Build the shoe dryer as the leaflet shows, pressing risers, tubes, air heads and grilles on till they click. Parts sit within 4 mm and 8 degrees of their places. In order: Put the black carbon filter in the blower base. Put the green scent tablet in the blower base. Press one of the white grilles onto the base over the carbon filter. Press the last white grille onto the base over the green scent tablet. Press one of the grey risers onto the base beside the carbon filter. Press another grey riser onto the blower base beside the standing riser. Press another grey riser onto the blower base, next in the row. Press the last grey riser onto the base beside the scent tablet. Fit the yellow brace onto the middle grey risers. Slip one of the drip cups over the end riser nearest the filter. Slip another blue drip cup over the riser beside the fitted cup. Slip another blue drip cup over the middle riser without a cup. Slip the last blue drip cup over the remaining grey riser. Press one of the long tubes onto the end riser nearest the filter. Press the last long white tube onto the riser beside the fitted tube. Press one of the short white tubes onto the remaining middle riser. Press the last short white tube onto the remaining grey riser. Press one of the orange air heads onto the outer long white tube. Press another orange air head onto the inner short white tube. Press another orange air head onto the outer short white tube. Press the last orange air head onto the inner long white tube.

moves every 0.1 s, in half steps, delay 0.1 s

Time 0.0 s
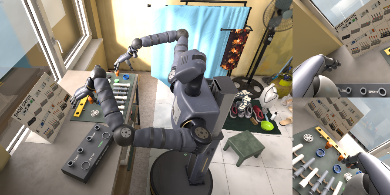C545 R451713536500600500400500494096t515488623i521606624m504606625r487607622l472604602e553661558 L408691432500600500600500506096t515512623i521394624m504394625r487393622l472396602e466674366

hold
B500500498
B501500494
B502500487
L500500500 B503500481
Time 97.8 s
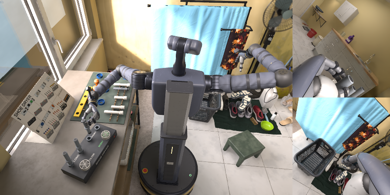C545 R662714542500600500513500599096t515488623i521606624m504606625r487607622l472604602e665661438 L400726426452504413413503548016t515468624i523437625m506437625r489457556l478458551e445723547

L500524486496496507500
L500510496
hold
hold
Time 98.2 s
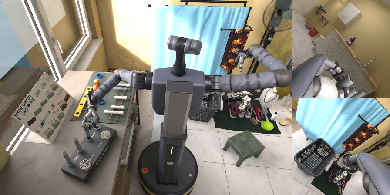C545 R662714542500600500513500599096t515488623i521606624m504606625r487607622l472604602e665661438 L401729423454500411411500546016t515468624i523437625m506437625r489457556l478458551e443729543

hold
L500502500
L499506497
L498508499
L498510499
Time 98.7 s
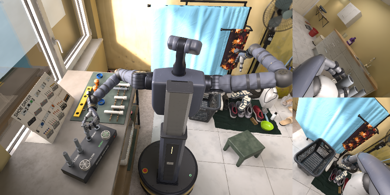C545 R662714542500600500513500599096t515488623i521606624m504606625r487607622l472604602e665661438 L401730423454500411411500546016t515468624i523437625m506437625r489457556l478458551e443729543

L500512500
L500512500
L500512500
L500512500
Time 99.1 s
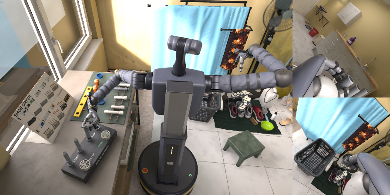C545 R662714542500600500513500599096t515488623i521606624m504606625r487607622l472604602e665661438 L400732423454500411411500546016t515468624i523437625m506437625r489457556l478458551e444731542

L500510500
L500506500t501477491
hold
hold
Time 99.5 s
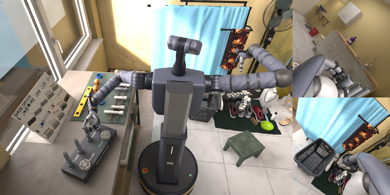C545 R662714542500600500513500599096t515488623i521606624m504606625r487607622l472604602e665661438 L400734423454500411411500546016t515468624i523437625m506437625r489457556l478458551e444732542

Lt502474490i498514495m500513494
L500504500t505461480i497521491m499520489r500500501l501500501
L500508500t506457476i497524490m499522488
L500512500t506456474i497525489m500523487r500499500
L500512500t507456475m501524487
